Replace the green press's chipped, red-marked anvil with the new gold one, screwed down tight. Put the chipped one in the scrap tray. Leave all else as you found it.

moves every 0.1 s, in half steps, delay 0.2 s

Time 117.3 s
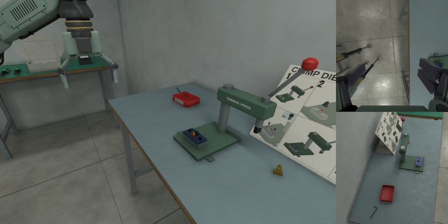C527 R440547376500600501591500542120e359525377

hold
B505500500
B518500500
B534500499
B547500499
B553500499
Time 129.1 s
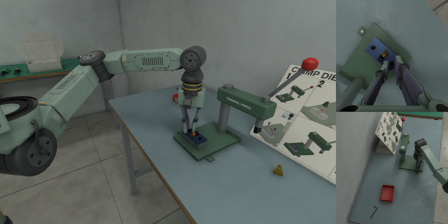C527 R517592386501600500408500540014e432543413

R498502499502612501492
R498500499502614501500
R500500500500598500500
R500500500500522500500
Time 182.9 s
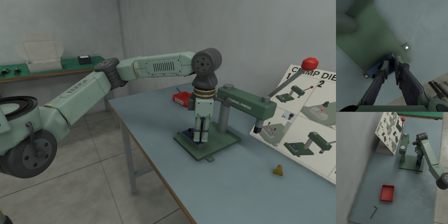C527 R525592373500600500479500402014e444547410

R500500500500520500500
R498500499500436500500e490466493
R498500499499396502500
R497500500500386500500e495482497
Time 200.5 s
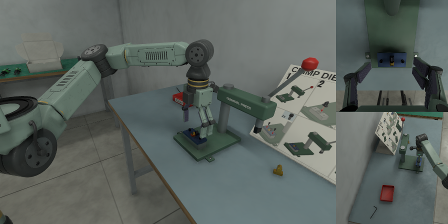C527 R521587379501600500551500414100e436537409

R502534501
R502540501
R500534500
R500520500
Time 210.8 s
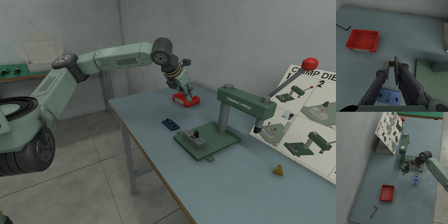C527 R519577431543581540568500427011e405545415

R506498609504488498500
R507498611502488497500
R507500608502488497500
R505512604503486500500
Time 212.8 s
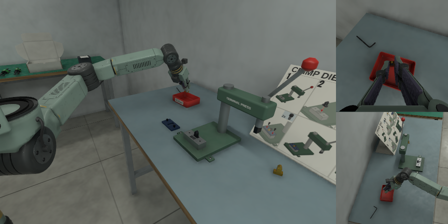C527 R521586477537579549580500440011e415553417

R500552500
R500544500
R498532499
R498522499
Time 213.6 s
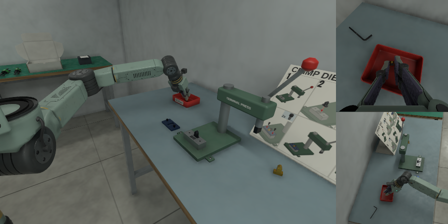C527 R521598477537579549580500440011e413559418

R500500500500498500518
hold
R500500500500500500500
hold
hold
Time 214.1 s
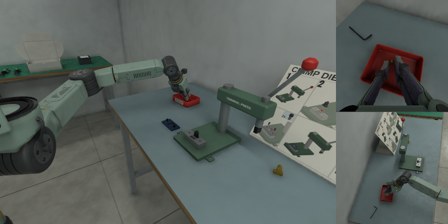C527 R521598477536579550581500441017e414559418

hold
R500486500
R500462500
R501438491
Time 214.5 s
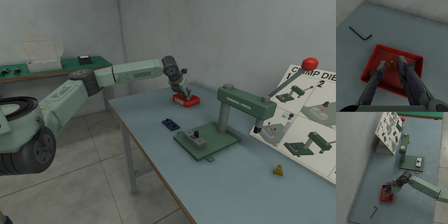C527 R521598477537579549581500441030e414559418

R502422477
R505432452500500500510
R507460421
R508488403499498502500
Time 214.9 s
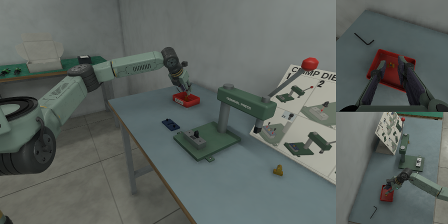C527 R522587475537579550580500441030e414553417

R509496398
R510498397499498502500
R510498397
R511498395497498500500
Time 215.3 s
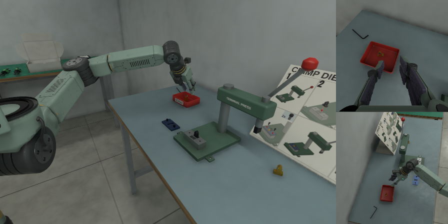C527 R523581456536579550581500441040e412548416

R512498393
R511496395
R510496392498498503500e536486494
R509498394e542488493
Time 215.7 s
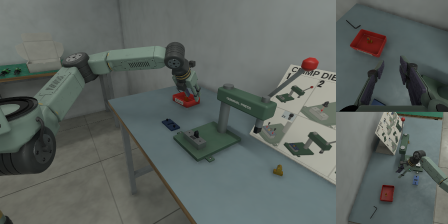C527 R525580434535579550582500443040e415543415

R511498395497498500500e545482488
R509496394
R508496395499498502500
R510496397499498502500
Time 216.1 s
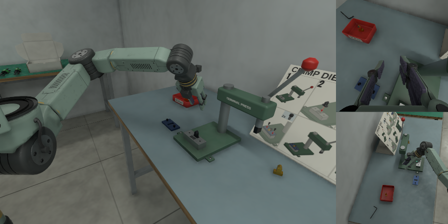C527 R528580411534580550583500444040e423540413

R511498395
R514498394499498502500
R519498398
R530500403497498500500
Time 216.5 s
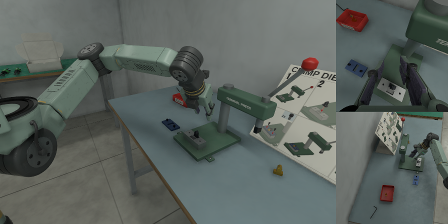C527 R530579388533580550583500444040e435535409

R545502409497498500500
R562504416
R573508432499498502500
R586510441
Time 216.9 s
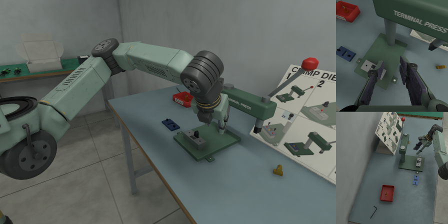C527 R536579367532581549584500446040e452531400

R591512452
R593512458498500499500
R598514459
R597518461498500499500
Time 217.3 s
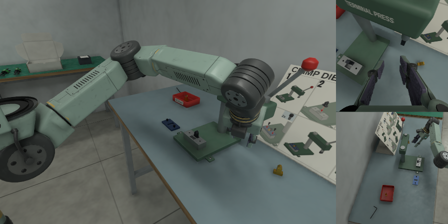C527 R554581354530581550585501447040e470532386

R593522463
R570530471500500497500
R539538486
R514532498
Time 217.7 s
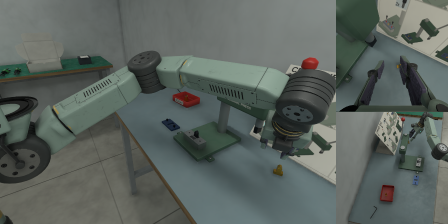C527 R574584345529582549586501448040e485538371

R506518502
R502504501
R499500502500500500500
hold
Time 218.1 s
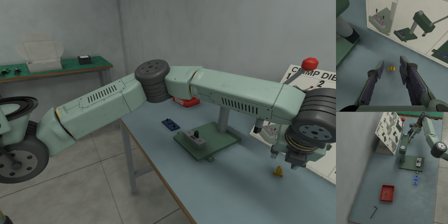C527 R579590343530582549586500448040e489542367

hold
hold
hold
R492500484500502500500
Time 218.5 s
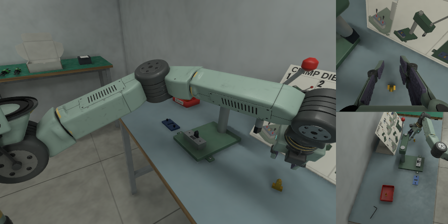C527 R579590343530582549586500448040e488542367

R482500467500504500500
R470500452500504500500
R467500447500506500500
R470500452
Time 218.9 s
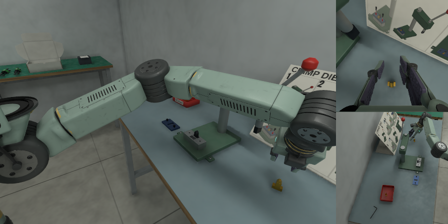C527 R577590340530582549585500447040e488541367

R480500466
R490502483499502502500
R496502495
R499500502500500500500
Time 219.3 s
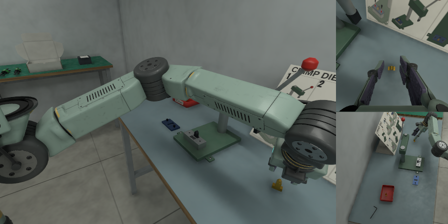C527 R571590330532582548583500445040e489540366

R500500500
hold
hold
R500516500500500500490
R500530500500502500500
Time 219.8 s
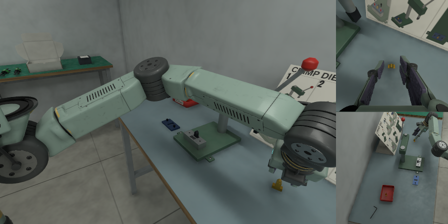C527 R571590330532582548583500444040e488540366

R500532500
R500526500
R500522500
R500522500
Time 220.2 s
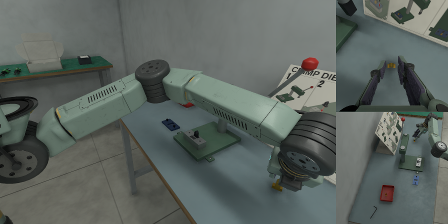C527 R571595330533582547582500443030e489542366

R500514500
R500504500
hold
R500498500500500500470
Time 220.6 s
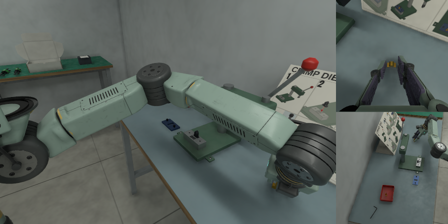C527 R571600330533582547582500443030e489544367

hold
R500500500
hold
hold
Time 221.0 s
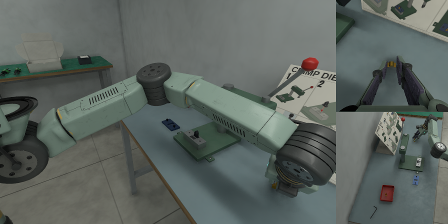C527 R571599330533582547582500443019e489544367

hold
hold
hold
hold
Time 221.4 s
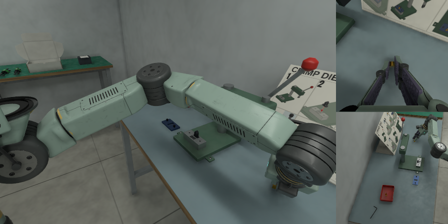C527 R571599330533582547582500443011e489544367

hold
R500476500
R499450502
R494422505
R484416516e479464512
R462428532500508500500e461466544
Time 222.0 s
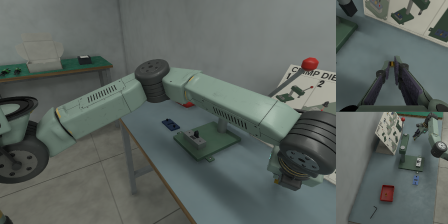C527 R571592330533582547582500443011e489542366

R440454553502516501500
R430478563500518503500
R425492567499518502500
R424498569499516502500
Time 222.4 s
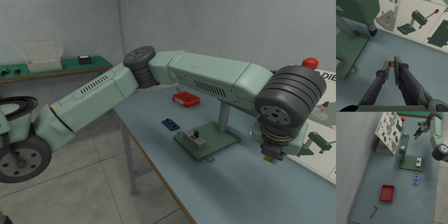C527 R561579338537582545578500437011e480534375

R421498569500516503500
R422498568500518503500
R422500568499518502500
R424498569499516502500e395524568
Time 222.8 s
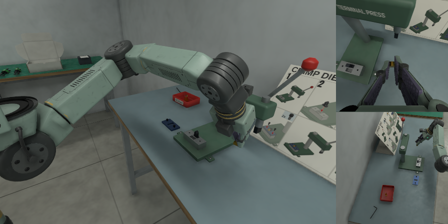C527 R545578352542582540569500427011e462532394

R424498569500516500500
R424500569502518501500
R428504564500518503500
R442522550499514502500
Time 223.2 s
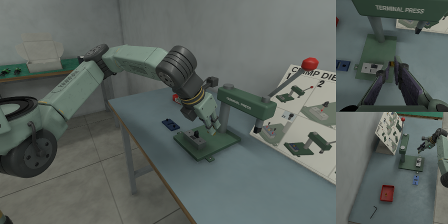C527 R528577367547582534559500419011e439536408

R461542534500508500500
R483548517
R495540504
R498526499
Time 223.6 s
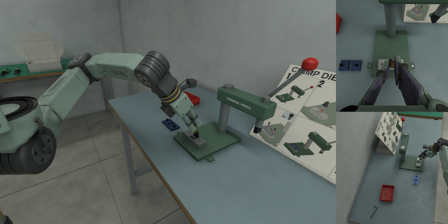C527 R517583376550582530551500414011e419545415

hold
R500500500
hold
hold
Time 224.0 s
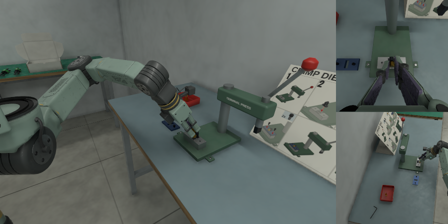C527 R517587376549582530551500414011e418547416

R502506501
R502512501
R502514501
R500512500
R500508500
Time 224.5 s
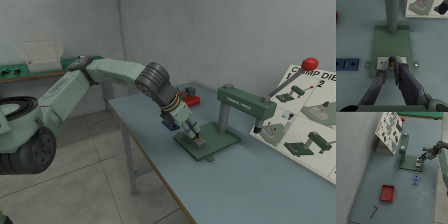C527 R517589377549582530551500414011e418548416

R500506500
hold
hold
R500506500
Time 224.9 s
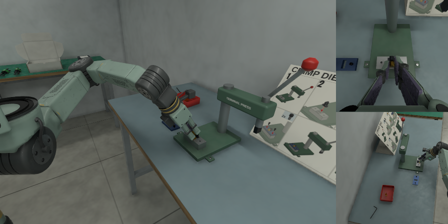C527 R517591377549582530551500414011e418549416

R500514500
hold
R500504500
R500504500499500502500
hold
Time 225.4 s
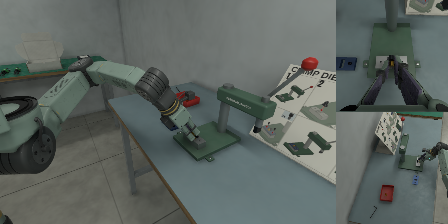C527 R517592377550582530551500414011e418549416

R500504500499500502514
hold
hold
hold
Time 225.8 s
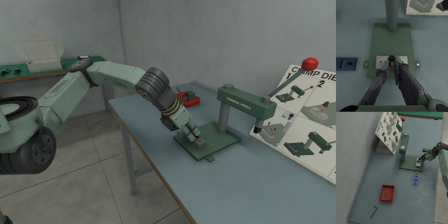C527 R517592377549582530551500414012e418549416

hold
hold
R500496500
R500478500
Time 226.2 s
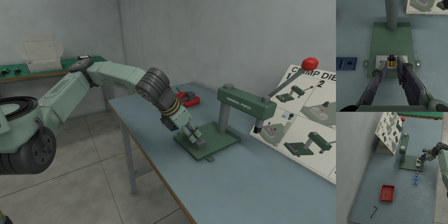C527 R517592377549582529551500414025e418549416

R499458504500500500540
R492456519495500507540
R484470536491500516540
R474490557487500522540
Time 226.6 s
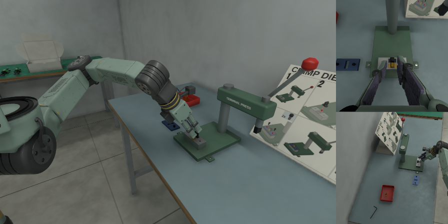C527 R517587377548583529551500414027e418547416

R467506574482500529540e471522506
R462516584481500533540
R462518581481500533540
R462516581481500533536
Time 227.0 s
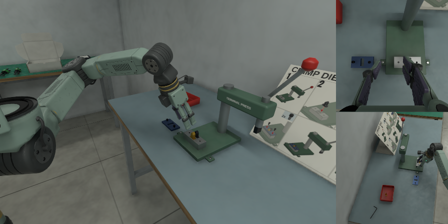C527 R511585391532593519551499414059e412549416

R462518581481500533500
R466528572484500530500e502484497
R475538556487500525500e505484496
R484544536494500515500
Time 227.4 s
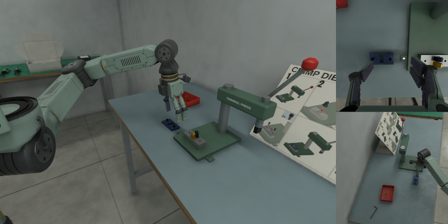C527 R503589408509600504551499414095e410551417

R493546517
R498528503
hold
R500500500
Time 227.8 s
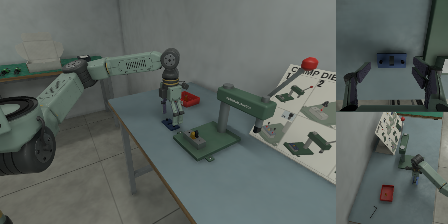C527 R500598415500600499551500414100e411551417

hold
hold
hold
R500514500
R502526501500498500500
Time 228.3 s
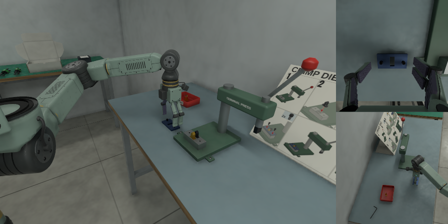C527 R500598414500600500551500414100e410551417

R502530501
R500524500
R500516500
R500506500
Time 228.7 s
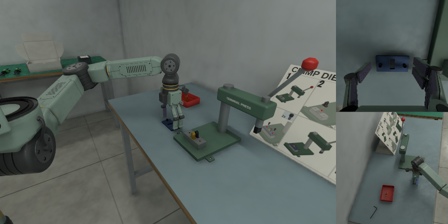C527 R500603415500600500552500414100e410553417

hold
R500500500500500500476
R500500500
hold
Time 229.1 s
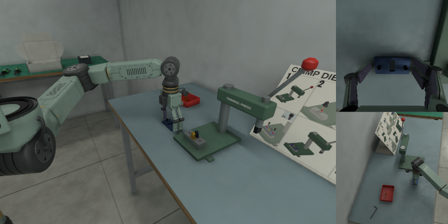C527 R500605415500600500552500414100e410554418

hold
hold
hold
hold
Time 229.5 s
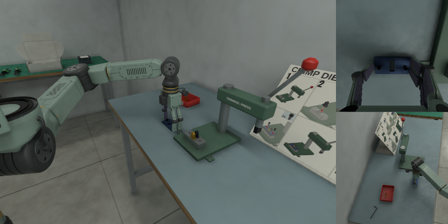C527 R500605414500600500552500414084e410554418

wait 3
R499502502
hold
hold
R499476502
R500450500
R502420497
R508406489
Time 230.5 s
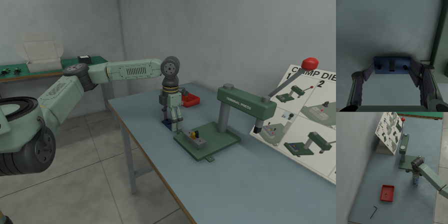C527 R500603415500600500552500414084e410553417

R522420462
R539446435
R548476419
R554490411
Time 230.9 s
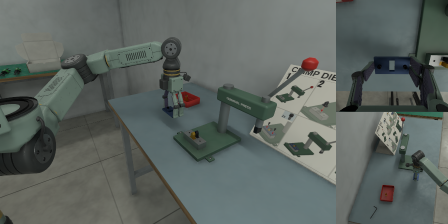C527 R502586411500600500552500414084e414544415

R555498409
R554500411
R544504424
R534508438
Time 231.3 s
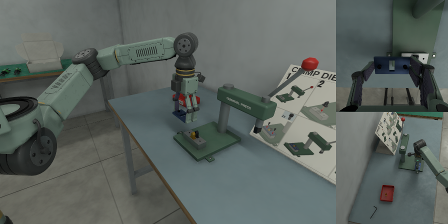C527 R513583393499600500552501414084e427540412

R522518462e530512496
R509526484
R501520498
hold
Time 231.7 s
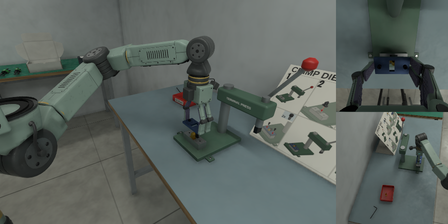C527 R521585380500600500552501414084e437539410

R500498500
hold
hold
hold
R500508500
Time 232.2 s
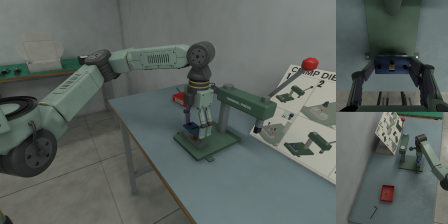C527 R521588379500600500552500414084e438541410

R498516499
R498522499
R500522500
R500520500
R500518500
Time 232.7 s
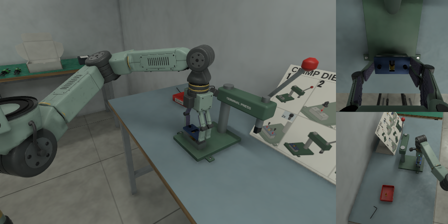C527 R521591379500600500552500414084e437542411

R500510500
hold
hold
R500500500500502500512
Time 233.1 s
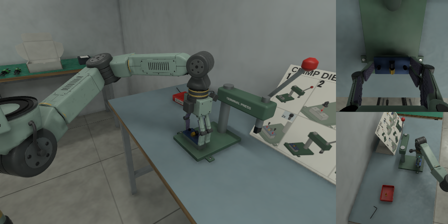C527 R521595379500600500552500414084e437544411

hold
R500500500500500500500
hold
hold
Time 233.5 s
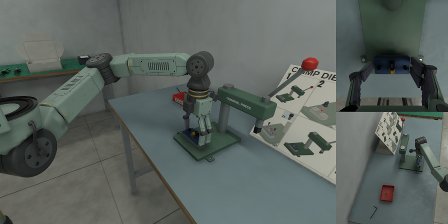C527 R521595379500600500551500414093e437544411

hold
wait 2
R500482500
R500464500
R500458500
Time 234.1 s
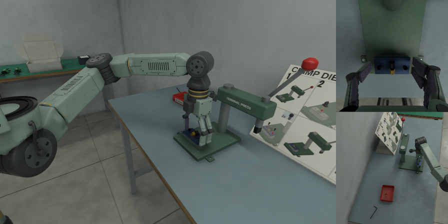C527 R521594379500600500551500414096e437544411

R501464498500494500460
R504480491500462500460
R509492484500426500460
R511500481500408500460
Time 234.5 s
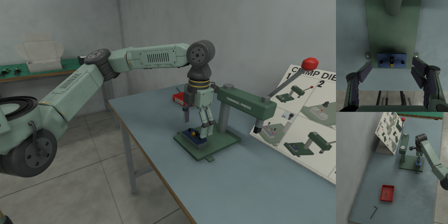C527 R521586379500600500555500417094e438540410

R512500479500406500460e509478487
R511500478500406500460e516502494
R509500480500412500460e515504496
R505500489500446500460
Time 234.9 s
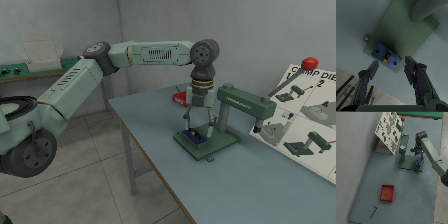C527 R524586374500600500595500469062e439535407

R502500497500480500466
R500500500
hold
hold
